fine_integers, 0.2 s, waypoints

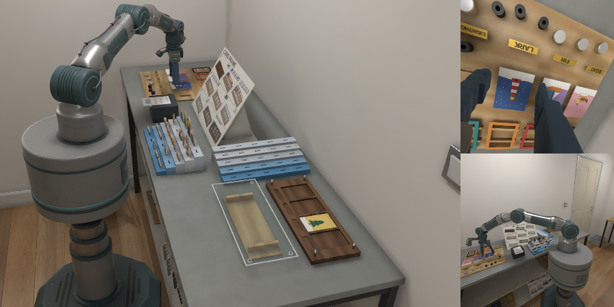R 353 718 62, -3 18 -98, -12 98 18, 76. Base. Camera 330 -1513 974, 12 85 -52, 99 -12 3
35318,71771,6167,1946,-31045,-2876,7645,0,0,0

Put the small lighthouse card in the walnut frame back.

35295,71611,4379,1946,-31045,-2863,7645,3,10,2
